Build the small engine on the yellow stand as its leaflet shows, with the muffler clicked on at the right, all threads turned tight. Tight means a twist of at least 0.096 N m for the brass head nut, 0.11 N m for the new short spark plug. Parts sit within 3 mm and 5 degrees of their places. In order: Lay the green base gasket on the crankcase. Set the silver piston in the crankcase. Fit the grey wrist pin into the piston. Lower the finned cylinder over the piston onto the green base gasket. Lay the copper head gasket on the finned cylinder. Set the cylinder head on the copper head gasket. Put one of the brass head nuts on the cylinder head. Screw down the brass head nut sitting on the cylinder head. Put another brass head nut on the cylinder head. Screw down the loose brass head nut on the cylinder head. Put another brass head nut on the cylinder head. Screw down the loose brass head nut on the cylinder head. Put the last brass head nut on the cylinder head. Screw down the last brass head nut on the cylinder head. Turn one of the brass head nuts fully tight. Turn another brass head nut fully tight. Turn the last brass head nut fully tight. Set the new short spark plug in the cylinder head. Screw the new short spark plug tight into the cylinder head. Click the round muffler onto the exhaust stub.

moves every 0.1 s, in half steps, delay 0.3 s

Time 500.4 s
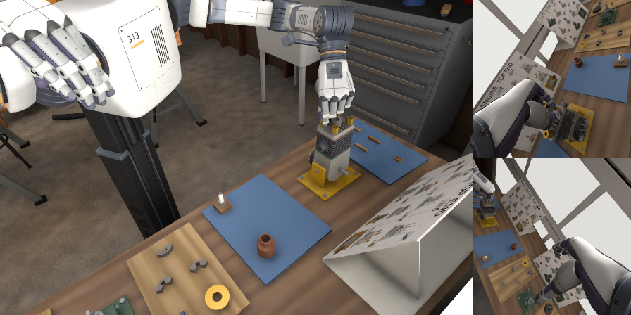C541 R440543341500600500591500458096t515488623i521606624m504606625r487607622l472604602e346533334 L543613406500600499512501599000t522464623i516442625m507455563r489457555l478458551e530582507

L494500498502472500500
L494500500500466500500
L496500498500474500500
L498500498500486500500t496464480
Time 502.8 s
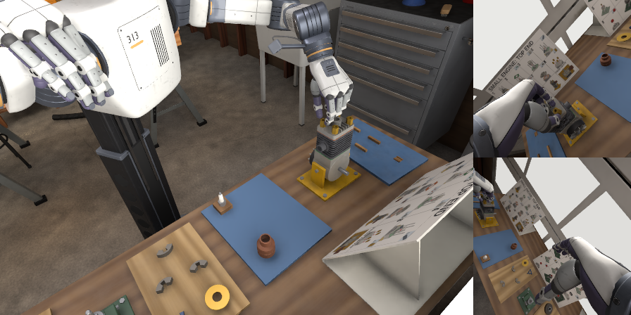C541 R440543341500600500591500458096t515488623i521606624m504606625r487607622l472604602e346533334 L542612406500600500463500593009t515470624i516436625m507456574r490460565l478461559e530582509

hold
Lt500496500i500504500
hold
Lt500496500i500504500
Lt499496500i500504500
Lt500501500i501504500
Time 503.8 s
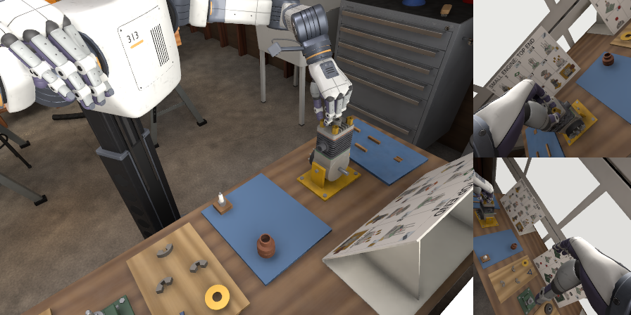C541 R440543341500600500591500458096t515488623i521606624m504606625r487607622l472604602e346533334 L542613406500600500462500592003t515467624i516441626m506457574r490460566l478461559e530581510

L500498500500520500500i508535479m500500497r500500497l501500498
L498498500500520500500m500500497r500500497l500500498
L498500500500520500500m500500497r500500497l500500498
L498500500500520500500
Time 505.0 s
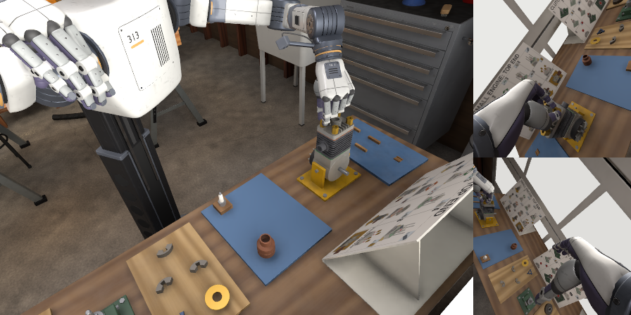C541 R440543341500600500591500458096t515488623i521606624m504606625r487607622l472604602e346533334 L543613406500600500497500600000t520464623i516442625m507456564r490459557l478459552e530582509

L494498500500518502500
L494500500500512502500
L494500500502504500500t495464480i508537477
L494500500502488500500
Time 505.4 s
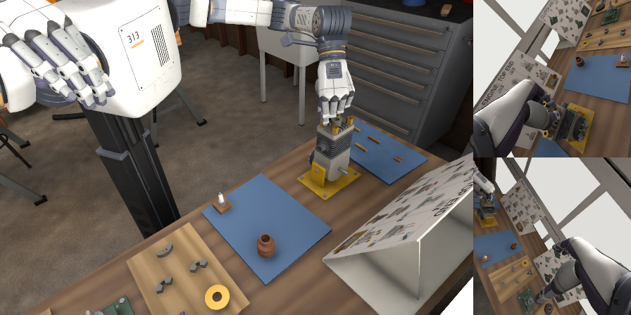C541 R440543341500600500591500458096t515488623i521606624m504606625r487607622l472604602e346533334 L543613406500600500510500600000t521464624i516442625m507455563r490457556l478458551e530582507

L494500500500476500500
L494500500500468500500e500492514
L496500500500468500500
L496500498500480500500
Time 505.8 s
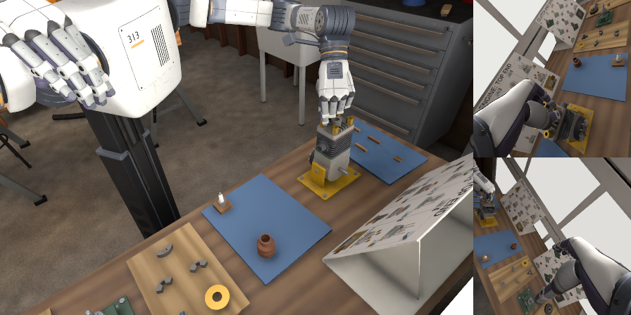C541 R440543341500600500591500458096t515488623i521606624m504606625r487607622l472604602e346533334 L543613406500600500507500600000t521464624i516442625m507455563r490457555l478458551e530582508

L498500498500492500500t496464480i508538476
L498500498
hold
Lt498472487i506530484
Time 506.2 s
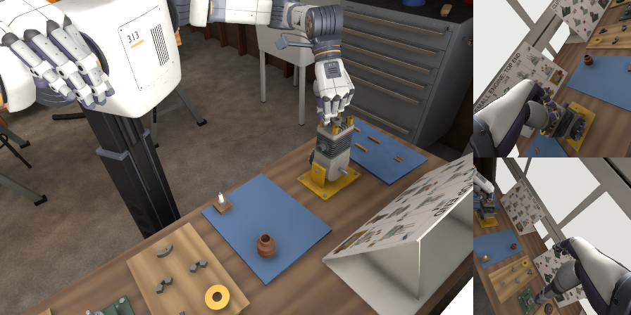C541 R440543342500600500591500458096t515488623i521606624m504606625r487607622l472604602e346533334 L543613406500600500490500599000t518464624i516442625m507455563r490457555l478458551e530581510

L498500498500494500500t499490497i502511496
L498500498500488500500t500501500i500499500
L498498500502490500500t500502500i499497500
L500498500502494500500t500503500i499496500
L500494500i500497500
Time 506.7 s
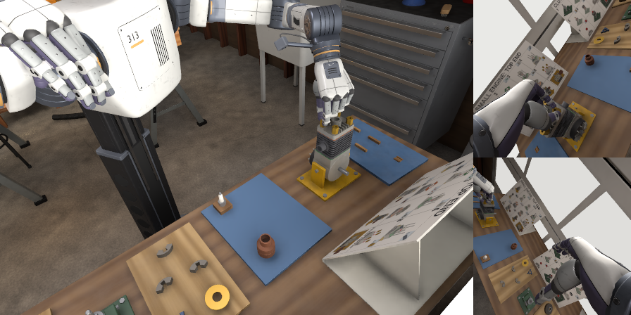C541 R440543342500600500591500458096t515488623i521606624m504606625r487607622l472604602e346533334 L543613406500600500485500599003t518466624i516441625m507455563r490457555l478458551e530581510

L500494500i500499500
Lt499502500m500501503r500502502l500501502
L502498500t498501500i500499500m500500504r500501503l500501503
Lt498501500m500503506r500502507l501502506
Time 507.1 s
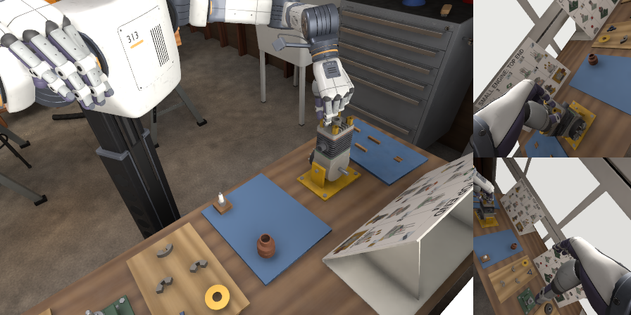C541 R440543341500600500591500458096t515488623i521606624m504606625r487607622l472604602e346533334 L542612406500600500483500599007t518469624i515437625m507455563r490457555l478458551e530580509

Lm500501507l501501503
L502498500500498500500t499500500m500500504r500501503
L516492500500490500500m499499504r500500502l500500502
L532486501500480500500r500500502
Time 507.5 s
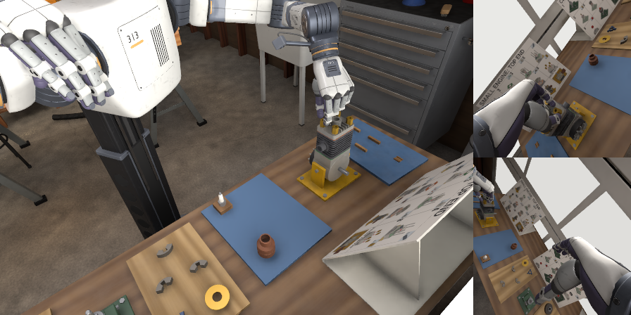C541 R440543342500600500591500458096t515488623i521606624m504606625r487607622l472604602e346533334 L543612406500600500483500598008t516470624i516436625m507457568r490459561l478460555e530580509

L546488499500470500500t499500500m500500502
L554496497500466500500m500499502r500500502l500500502
L558502498500464500500
L554506499500466500500
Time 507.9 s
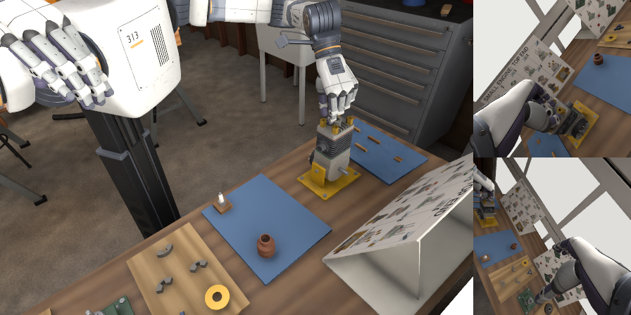C541 R440543342500600500591500458096t515488623i521606624m504606625r487607622l472604602e346533334 L547610406500600500473500596008t516470624i516436625m506457573r490460564l478460557e531579508

L534514499500478500500l501501501
L512520498
L502516500
L500506500
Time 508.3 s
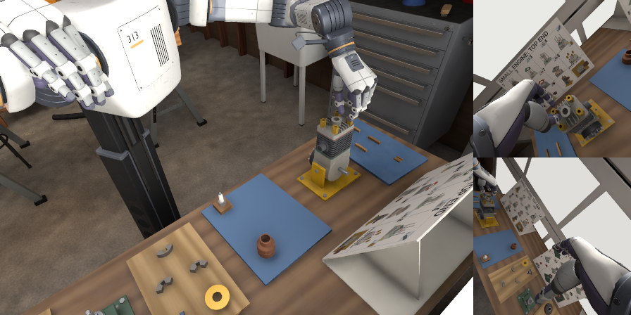C541 R440543341500600500591500458096t515488623i521606624m504606625r487607622l472604602e346533334 L558611406500600500450499587009t515470624i516436625m506456574r490460566l478460559e531579506

hold
hold
Lt500496500i500504500
hold
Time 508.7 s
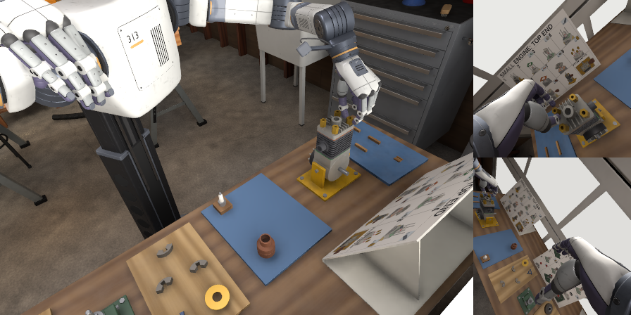C541 R440543341500600500591500458096t515488623i521606624m504606625r487607622l472604602e346533334 L559613405500600500450499586009t515470624i516436625m506456574r491460566l479461560e531580506

L500500502t500496500i500505500
Lt500501500i500505500
L500500500i500503500
Lt501485495i502514494m500500498r500500499l500500499
L500500500500506500500t503470488i505528486m500500497r500500497l500500497
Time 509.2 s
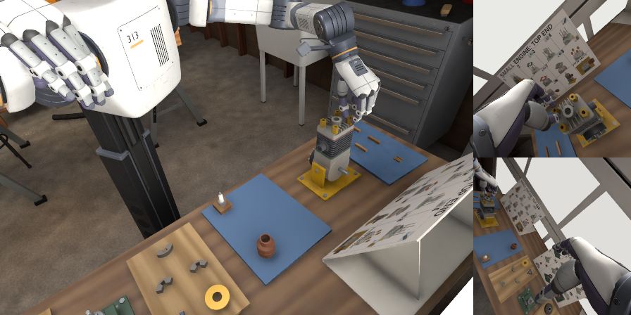C541 R440543342500600500591500458096t515488623i521606624m504606625r487607622l472604602e346533334 L559613406500600500450500586005t515468624i516441626m506456575r491460566l479461560e531580506

L500500500498512500500t505460479i508536477m500500497
L498500500498518500500i508535478m500500497r499500497l501500497e500496508
L498500500500518500500i507536478m500500497r499500497
L498498498500518500500m500500497l501499498
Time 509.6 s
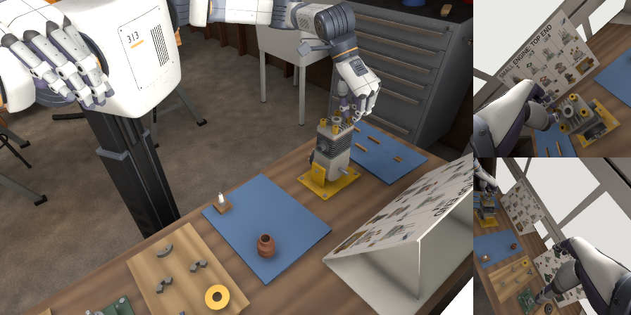C541 R440543342500600500591500458096t515488623i521606624m504606625r487607622l472604602e346533334 L559613406500600500454500589001t516465624i516443625m506456572r491460563l479461557e531580506

L498498498500518500500t504463480m500500497r500500497l500500498
L498500500500520500500
L498500498500520500500m500500497r500499497l500500498
L498500498500518500500
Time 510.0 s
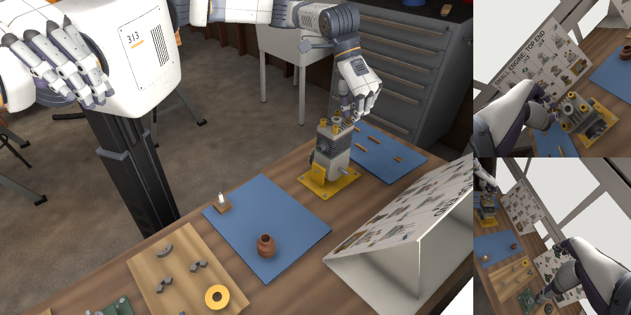C541 R440543341500600500591500458096t515488623i521606624m504606625r487607622l472604602e346533334 L559613406500600500465500594001t516465624i516443625m506456568r490460560l479460555e531579507

L498500498500518500500m500500497r500499498l500499498
L496500498500518500500
L496500498500520500500m500499497r500499499l500499499
L496500500500520500500
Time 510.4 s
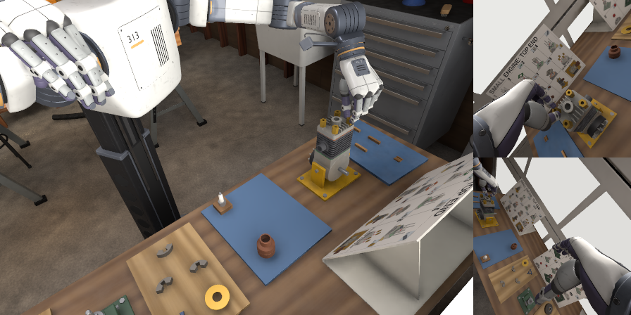C541 R440543342500600500591500458096t515488623i521606624m504606625r487607622l472604602e346533334 L559613406500600500477500597001t518465624i516443625m506455565r490459557l478460552e531580506

L496500500500518500500
L496500498500518500500t500463480r500499499l500499499
L494500498500518502500
L496500500500520502500
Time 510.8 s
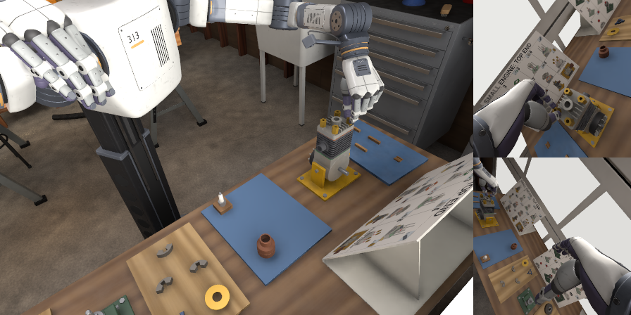C541 R440543342500600500591500458096t515488623i521606624m504606625r487607622l472604602e346533334 L559613406501600500490500599001t519465624i516443625m506454563r490458556l478459551e531580505

L496500500500518500500
L494498500500512500500
L494498500502504500500
L496500500502488500500t498463480i508537477
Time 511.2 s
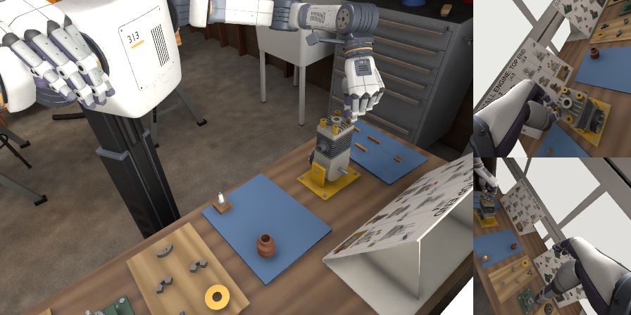C541 R440543341500600500591500458096t515488623i521606624m504606625r487607622l472604602e346533334 L559613406500600499503501600001t519465624i516443625m506454562r490457556l478458551e531581504

L496500500500474500500
L496500500500468500500e500492516
L498500498500468500500
L500500498500478500500
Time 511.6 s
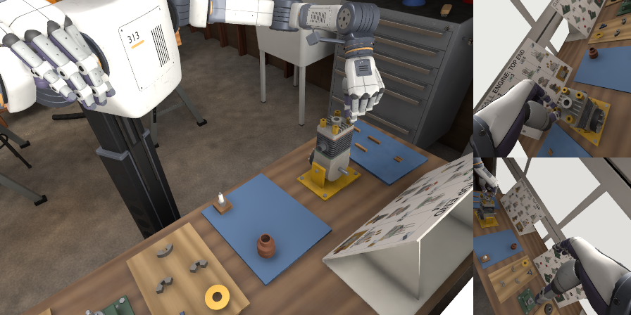C541 R440543342500600500591500458096t515488623i521606624m504606625r487607622l472604602e346533334 L559613406500600499493501600001t517465624i516442625m506454562r490457556l478458551e531581504

hold
hold
hold
L500500498500494500500t500480492i504521491
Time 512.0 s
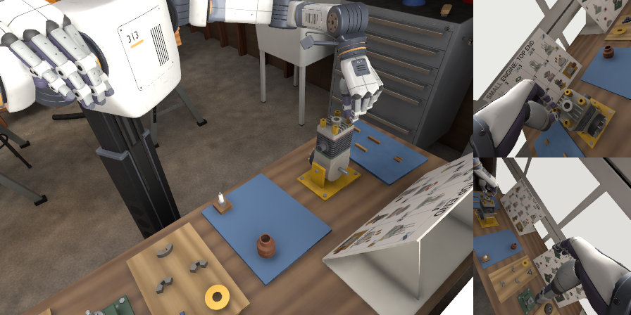C541 R440543342500600500591500458096t515488623i521606624m504606625r487607622l472604602e346533334 L559613406500600499480501598001t515465624i516443625m506454562r490457556l478458551e531580506

L500498498500490500500t500499500i500501500
L500498500502490500500t500502500i500498500
L500496500502492500500t500503500i499496500
L500494500t500503499i499496499
L500494500
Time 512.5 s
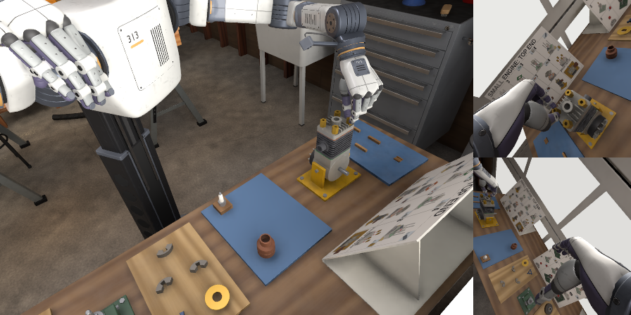C541 R440543342500600500591500458096t515488623i521606624m504606625r487607622l472604602e346533334 L559613405500600499476501597004t515467624i516442625m506454562r490457556l478458551e531579506

L500496500i500499500m500500502r500501502l500501501
Lt500501501i500499501m500503504r500502506l501503503
Lt500500501m500502508r500501505l501502505
Lm500501505r500501503
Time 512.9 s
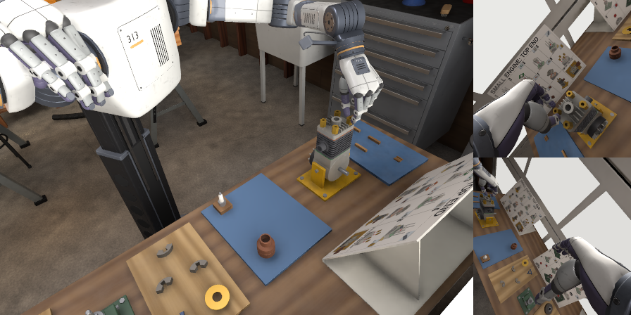C541 R440543341500600500591500458096t515488623i521606624m504606625r487607622l472604602e346533334 L559612405500600500473500596009t515470623i515437625m506455563r490458556l478459551e531579506

Lm500500503r500500502l500500502
L500496500500494500500m500500502r500500502l500499503
L500494500500488500500m500500502r500500502
L500502500500490500500m500500502r500500502l500500502
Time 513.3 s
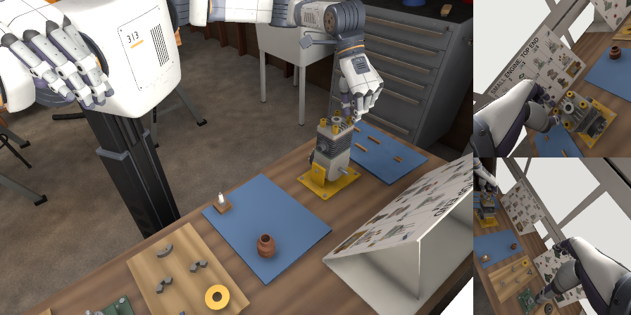C541 R440543341500600500591500458096t515488623i521606624m504606625r487607622l472604602e346533334 L559612405500600500473500596009t515470624i515436626m506457569r490459561l478461555e531579506

L502514502m500500502r500500502l500500501
Lm500500502r500500502
L500506500m500500502l501500501
Lm500499502r500500501
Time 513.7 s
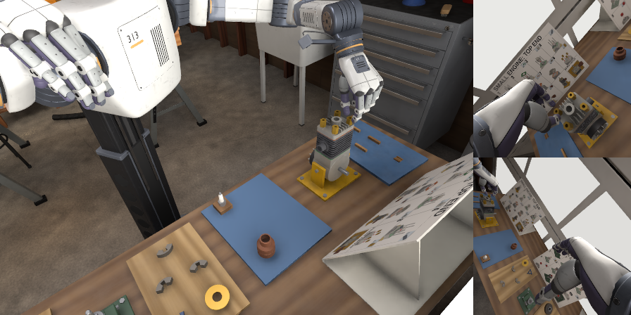C541 R440543341500600500591500458096t515488623i521606624m504606625r487607622l472604602e346533334 L559612405500600500468500595008t515470624i515436626m507457572r490459564l478460558e531579507

hold
L500500500t500496500i500506500l500501501
hold
Lt500496500i501506500
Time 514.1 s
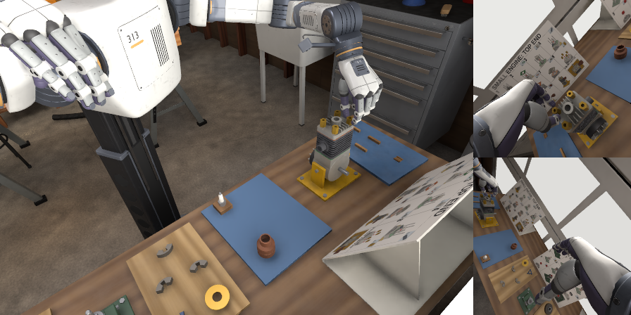C541 R440543341500600500591500458096t515488623i521606624m504606625r487607622l472604602e346533334 L559613405500600500468500595009t515470624i515437626m507457574r490459566l479460559e531579507

Lt500501500i501505500
Lt502486495i503516494m500500499r500500499l500500499
Lt504471488i506529485m500500497r500500497l501500497
Lt505460479i508538475
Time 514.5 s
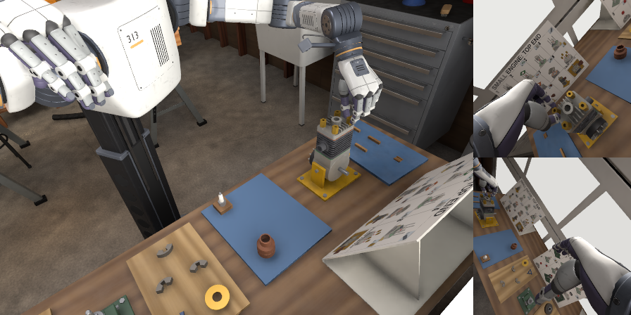C541 R440543341500600500591500458096t515488623i521606624m504606625r487607622l472604602e346533334 L559613405500600500468500595004t515468625i516441626m507456574r490459566l479461560e531579507

L500500502500506500500i508537477m500500497r500500497l501499497
L500498502498514500500m500500497r500500497l501500497
L500498500498518500500i508537477m500500497l500500498
L500498500500520500500m500500497r499500497l500500498
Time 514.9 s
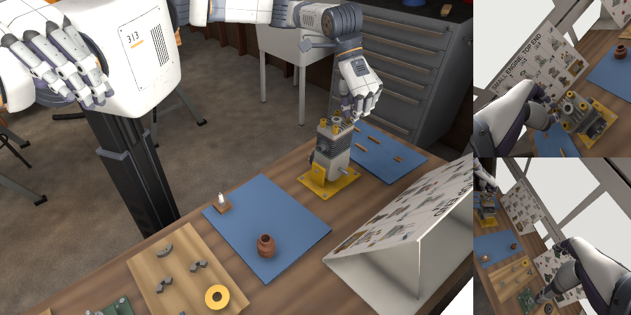C541 R440543341500600500591500458096t515488623i521606624m504606625r487607622l472604602e346533334 L559613405500600500468500595001t515466624i516444625m507456572r490460563l479461557e531579507

L498498500500520500500
L498498500500520500500m500500497r500499497l500499498
L498498500500518500500
L498498500500520500500m500500497r500499498l500499498
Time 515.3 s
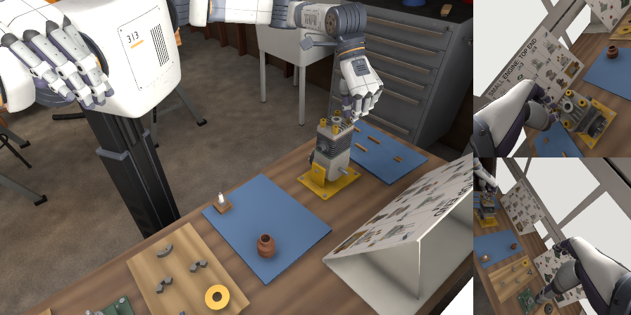C541 R440543341500600500591500458096t515488623i521606624m504606625r487607622l472604602e346533334 L559613405500600500482501598001t517466624i516444625m507456568r490460559l479461554e531580506

L496500500500520500500
L496500500500520500500t501462480i508538476m500499498r499499499l500499499
L496498500500518500500
L496498500502520502500
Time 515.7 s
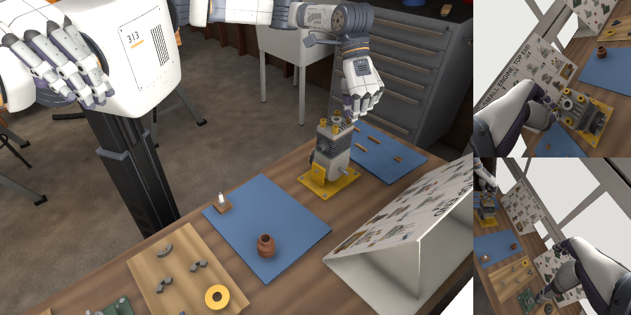C541 R440543341500600500591500458096t515488623i521606624m504606625r487607622l472604602e346533334 L559613405501600499495501600001t519465624i516444625m507456564r490459557l478459552e531580505

L496500500502520502500e502494490
L494498500500518500500
L494498500500512500500t497463480m500500499r500499499
L494500500500504500500
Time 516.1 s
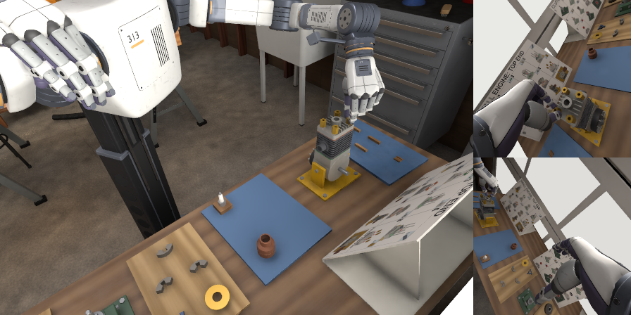C541 R440543341500600500591500458096t515488623i521606624m504606625r487607622l472604602e346533334 L559613405500600500508500600001t521465624i516443625m507455563r490458556l478459551e531580502

L494500500500488500500
L494500500500474500500
L496500500502468502500
L496500500502468502500t496463480i508539475
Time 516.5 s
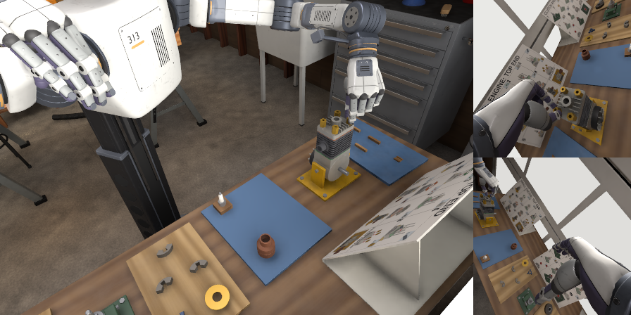C541 R440543341500600500591500458096t515488623i521606624m504606625r487607622l472604602e346533334 L559613405501600499510501600001t521465624i516443625m507455563r490457556l478459551e531580503

L498498500500478500500
hold
hold
hold
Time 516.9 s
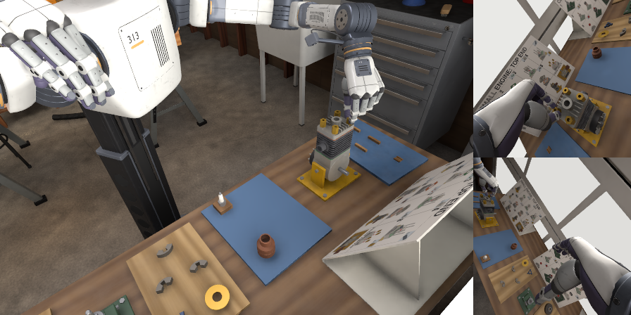C541 R440543341500600500591500458096t515488623i521606624m504606625r487607622l472604602e346533334 L559613406500600500490500599001t517465624i516443626m507455563r490457556l478459551e531579505

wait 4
L498498498500496500500t498480492i504522490
L498498498500490500500t499500500i500501500
L500496500500490500500t500502500i500498500
L500496500502494500500t500503500i499496500
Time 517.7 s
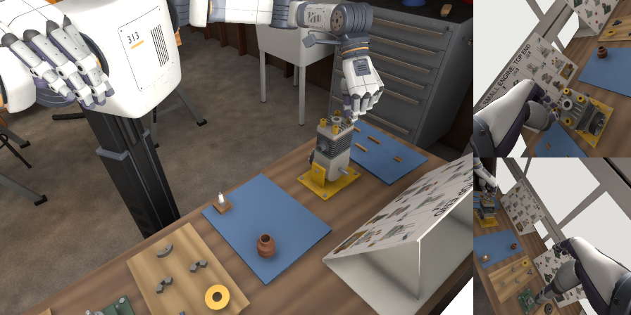C541 R440543342500600500591500458096t515488623i521606624m504606625r487607622l472604602e346533334 L559613405500600499488501599002t517465624i516443626m507455563r490457556l478459551e531579506

L500494500t500504499i500494499m500500502r500501502l500500502
L500494500500498500500t499503500i499495499m500503504r500503503l500501504
L500496500t499501500m500501505r500502506l500501503
Lt499500501i500500501m500502505r500501504l501502503
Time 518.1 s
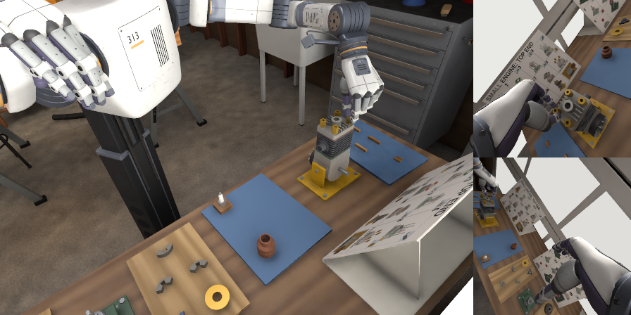C541 R440543341500600500591500458096t515488623i521606624m504606625r487607622l472604602e346533334 L559612405500600500483500599008t517469624i516439625m507455563r490458556l478459552e531579506

Li500501501m499500507l501501503
Li500501500r500500502l501501504
L496496500t499505500i499495500r500500502
L480482495500494502500t499506500i499494500m500499502r500500502
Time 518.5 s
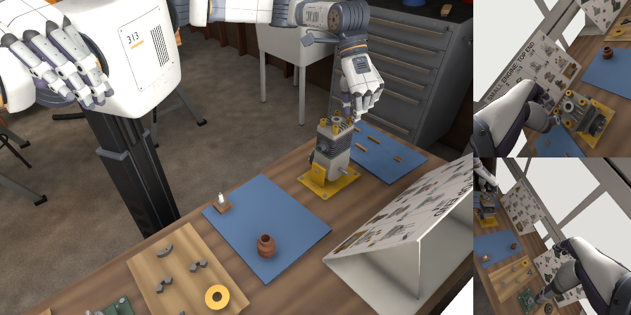C541 R440543342500600500591500458096t515488623i521606624m504606625r487607622l472604602e346533334 L559612405500600500482500598009t516471624i515435626m507457569r490460562l478461556e531579506

L460466491498486504500i500495500r500500502
L430466484496476504500r500500502l500500501
L405472477496468506500e502488502
L393478473496466506500e504486488
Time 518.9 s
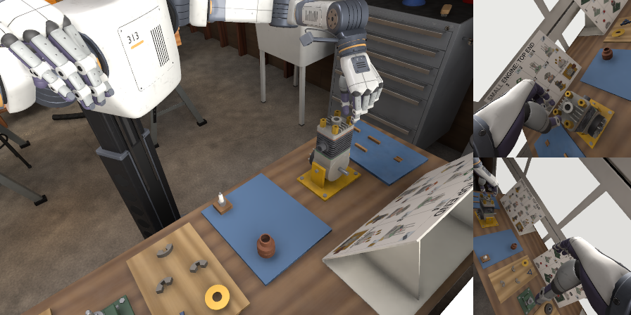C541 R440543341500600500591500458096t515488623i521606624m504606625r487607622l472604602e346533334 L556609405499600499479500598017t515476625i515431626m506456574r490460564l479461559e531577506

L391480473496464506500
L391490473496462508500
L393502473496464508500
L397520475496464508500
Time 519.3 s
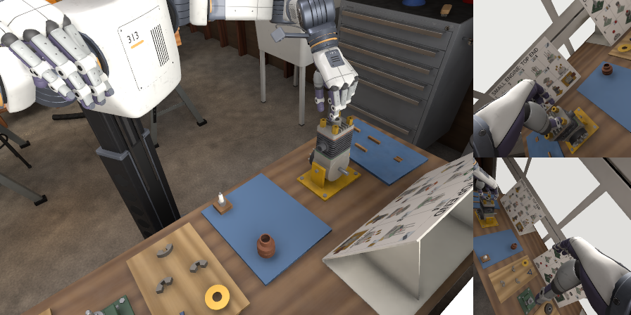C541 R440543342500600500591500458096t515488623i521606624m504606625r487607622l472604602e346533334 L534603399497600495456503590018t515477625i515430626m506456574r490460566l478461560e532575504

L399538475496466508500
L407556478496468506500
L413568478496470506500
L421576480496472506500
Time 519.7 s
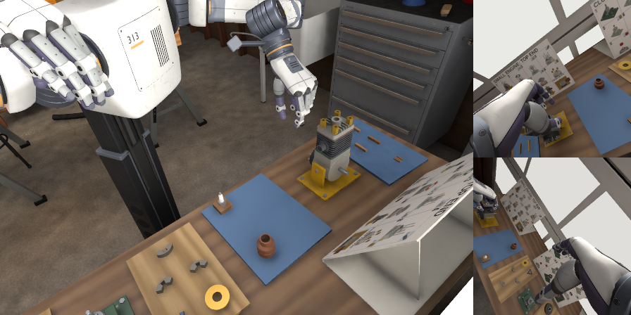C541 R440543342500600500591500458096t515488623i521606624m504606625r487607622l472604602e346533334 L513606394493599491435503576018t515477625i515430626m506456574r490460566l478461560e532579492

L422580482496474506500
L422580482498474504500e464560437
L422580482498474504500e458560437
L424580482496476504500e450562441
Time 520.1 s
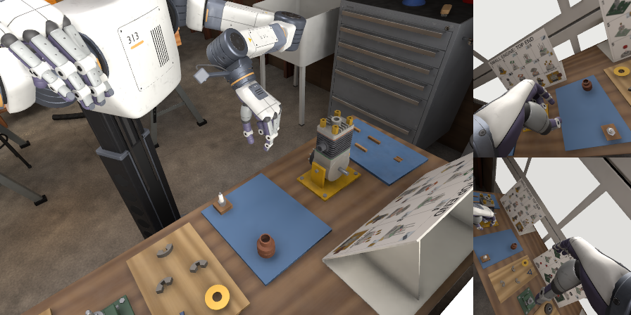C541 R440543341500600500591500458096t515488623i521606624m504606625r487607622l472604602e346533334 L496621390492599486421502561018t515477625i515430626m506456574r490460566l478461560e527591479

L426580484496476504500e447564449
L438564486498480504500
L454548489498484504500
L476524493
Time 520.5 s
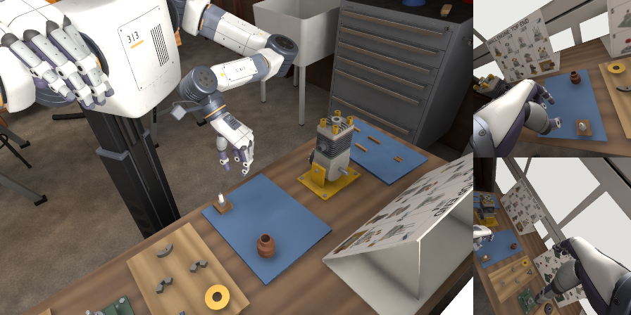C541 R440543341500600500591500458096t515488623i521606624m504606625r487607622l472604602e346533334 L482636386492598483412501548018t515477625i515430626m506456574r490460566l478461560e518603467

L492510500
hold
hold
hold
